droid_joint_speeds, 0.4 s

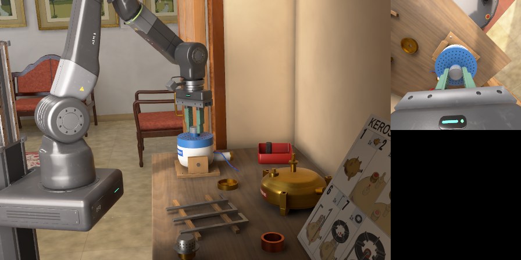R joints -48 26 104 0 50 167, 369 241 983, 0 0 -100, -87 50 0, 30. Torso joints 489. Base. Camera 665 -1116 1325, -21 95 -24, 98 20 -4

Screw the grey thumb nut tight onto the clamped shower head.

[0.00, 0.00, 0.00, 0.00, 0.00, -0.29, 0.62, 0.000, 0.000, 0.000, 0.000]
